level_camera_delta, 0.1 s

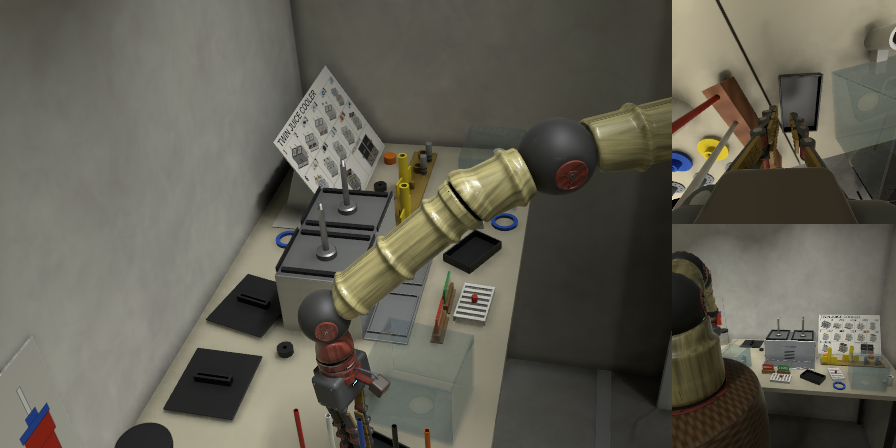R -64 1084 876, 12 99 -8, 58 -1 81, 18. Base. Camera 1164, -6 58 81, 100 10 0

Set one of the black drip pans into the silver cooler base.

R497511497499500501500 B500500500
